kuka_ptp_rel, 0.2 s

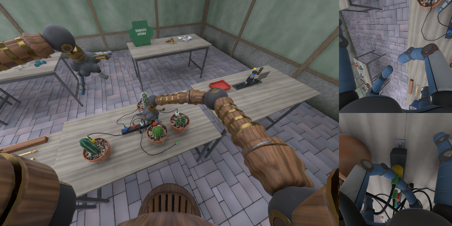R joints 1 77 -111 69 84 -51 -88, 694 201 59, 9 23 -97, -94 34 0, 8, tips 0 -13 161, 116 0 177, -3 14 161, -125 0 174. L joints 76 99 -79 121 71 -79 114, 698 447 519, 56 18 -81, -29 -87 -40, 25, tips 0 22 163, 144 0 159, 0 -23 163, -140 0 163. Torso joints 448. Base. Camera 109 5 888, 63 2 -77, 3 -100 0

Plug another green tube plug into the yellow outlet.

R: PTP_REL {A1 0.15, A2 0.27, A3 0.15, A4 0.38, A5 0.03, A6 -0.26, A7 0.14}
R: GRIP(0.0)
L: GRIP(25.7)
